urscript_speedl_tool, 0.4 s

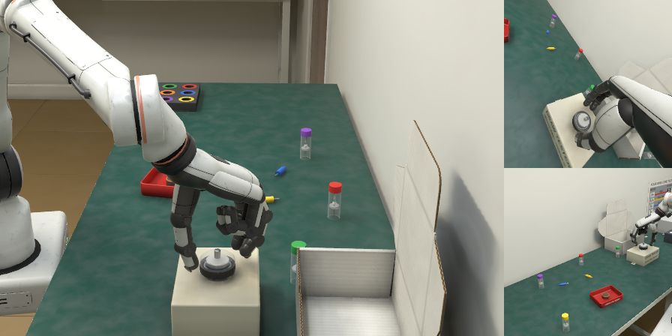R -48 561 976, 0 100 0, 83 0 56, 69, tips 20 21 176, 34 111 178, 9 112 178, -14 58 85, -31 57 78. Camera 1472, 0 40 92, 100 -1 0

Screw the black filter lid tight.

speedl(in_tool([0.000, 0.000, -0.188, 0.00, 0.00, 0.00]), a=5)
rq_move(124)
set_thumb([0.000, 0.000, 0.000])
set_index([0.000, 0.000, 0.000])
set_middle([0.000, 0.000, 0.000])
set_ring([0.000, -0.004, 0.008])
set_little([0.002, -0.003, 0.014])
